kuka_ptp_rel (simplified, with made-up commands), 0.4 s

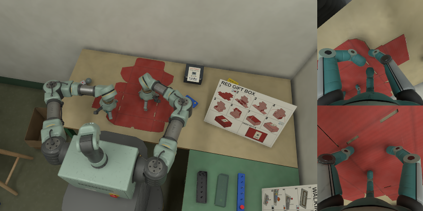R joints 80 15 -96 75 -125 94 92, 550 -53 777, -1 1 -100, -51 86 1, 85, tips 0 -50 146, 44 25 147, -43 25 146. L joints 77 33 -88 119 -147 126 131, 408 158 833, 0 18 -98, -1 98 18, 12, tips 0 3 149, 17 -9 108, -16 -10 108. Torso joints 314. Base. Camera -200 -277 2163, 47 10 -88, 21 -98 0

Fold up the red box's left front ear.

R: PTP_REL {A1 -0.01, A2 -0.06, A3 0.00, A4 -0.19, A5 0.06, A6 0.00, A7 -0.14}
R: GRIP(90.3)
R: SET_thumb({thumb_x 0.0, thumb_y -1.1, thumb_z 0.1})
R: SET_index({index_x -1.1, index_y 1.1, index_z -0.3})
R: SET_middle({middle_x -0.4, middle_y 0.9, middle_z 0.1})
L: PTP_REL {A1 0.18, A2 -0.11, A3 -0.28, A4 0.06, A5 -0.03, A6 0.01, A7 0.49}
L: GRIP(17.9)
L: SET_thumb({thumb_x 0.0, thumb_y -2.1, thumb_z -1.0})
